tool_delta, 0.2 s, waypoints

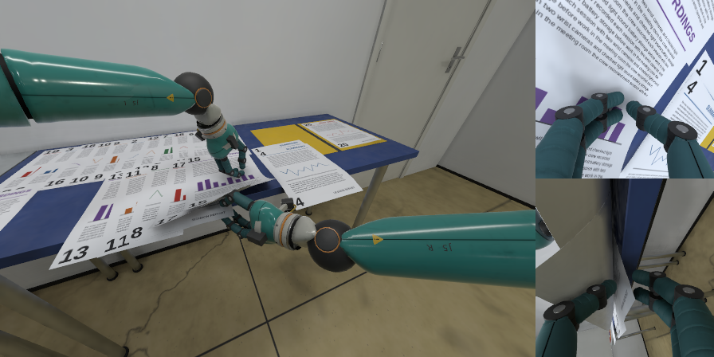R -90 290 290, -79 26 56, 22 97 -14, 18, tips 0 -18 146, 12 17 147, -12 17 146. L -82 274 446, 24 90 36, 48 -43 77, 2, tips 0 10 145, 12 -9 146, -12 -9 147. Base. Head 0 35. Camera 1043, 0 57 82, 100 0 0

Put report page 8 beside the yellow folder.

R500500500500500500490t500506500i500495500m500495500 L500499502500500500505t500500500i500494502m500497501 B500500500
